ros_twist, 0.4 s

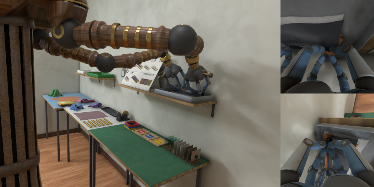R 852 -394 450, 52 3 -85, -54 79 -30, 16, tips 0 -19 176, 16 0 175, 0 16 175, -16 0 175. L 872 -221 451, 48 -22 -85, -48 75 -46, 29, tips 0 24 179, 24 0 179, 0 -24 179, -24 0 179. Base. Camera -210 -1042 627, 65 74 -17, 76 -65 5

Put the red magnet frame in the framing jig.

right_twist: {linear: {x: 0.005, y: 0.001, z: 0.003}, angular: {x: 0.00, y: 0.00, z: 0.00}}
right_gripper: {position: 0.028}
right_thumb: {thumb_x: 0.000, thumb_y: 0.000, thumb_z: 0.000}
right_index: {index_x: 0.000, index_y: 0.000, index_z: 0.000}
right_middle: {middle_x: 0.000, middle_y: 0.000, middle_z: 0.000}
right_ring: {ring_x: 0.000, ring_y: 0.000, ring_z: 0.000}
left_twist: {linear: {x: 0.006, y: -0.001, z: 0.003}, angular: {x: 0.00, y: 0.00, z: 0.00}}
left_gripper: {position: 0.029}
left_thumb: {thumb_x: 0.000, thumb_y: 0.000, thumb_z: 0.000}
left_index: {index_x: 0.000, index_y: 0.000, index_z: 0.000}
left_middle: {middle_x: 0.000, middle_y: 0.000, middle_z: 0.000}
left_ring: {ring_x: 0.000, ring_y: 0.000, ring_z: 0.000}
cmd_vel: {linear: {x: 0.000, y: 0.000}, angular: {z: 0.000}}
